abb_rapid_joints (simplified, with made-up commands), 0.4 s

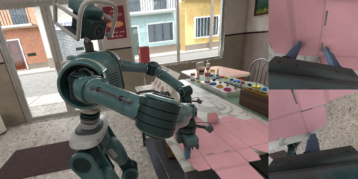R joints 85 46 -112 107 -102 66 -121, 412 -198 40, 0 2 -100, 9 -100 -2, 0. L joints 76 21 -103 79 -100 70 -123, 495 87 15, 1 0 -100, -6 -100 0, 74. Torso joints 444. Base. Camera 245 -745 530, -4 95 -30, 99 1 -11
T_ROB_R: MoveAbsJ [84.6,46.1,-111.9,107.3,-101.6,65.9,-120.7], v10, fine, tool0;
T_ROB_R: g_MoveTo 0.0;
T_ROB_L: MoveAbsJ [76.5,21.3,-102.6,78.7,-99.9,70.2,-123.0], v10, fine, tool0;
T_ROB_L: g_MoveTo 73.9;
Set_torso [444.3];
Set_base [0.0,0.0,0.0];

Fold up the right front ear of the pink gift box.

T_ROB_R: MoveAbsJ [85.1,46.2,-112.3,106.3,-100.7,65.6,-125.0], v20, fine, tool0;
T_ROB_R: g_MoveTo 0.2;
T_ROB_L: MoveAbsJ [76.6,30.8,-104.5,91.7,-103.1,69.3,-117.7], v150, fine, tool0;
Set_base [-0.1,0.1,0.0];
